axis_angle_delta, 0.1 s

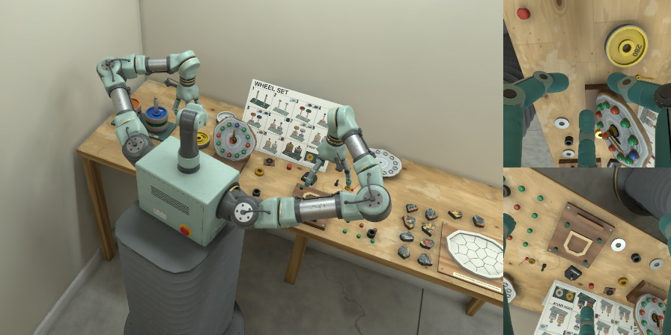R 355 -326 313, 0 0 -100, -17 99 0, 142, tips 0 -82 147, 71 41 147, -71 41 147. L 404 305 225, 0 1 -100, 79 62 0, 44, tips 0 31 146, 25 -15 146, -25 -15 146. Base. Camera -772 -624 1409, 64 33 -70, 54 -84 10

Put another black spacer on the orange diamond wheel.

right position: 0.0 0.0 0.0; rotation: 0.99 -0.13 -0.04 0.1; thumb: 0.0 0.0 0.0; index: 0.0 0.0 0.0
left position: -0.3 -6.6 -1.5; rotation: -0.05 0.03 -1.00 12.5; gripper: 4.6; thumb: 0.0 -0.1 -0.1; index: 0.2 -0.1 0.0; middle: -0.1 -0.1 0.0
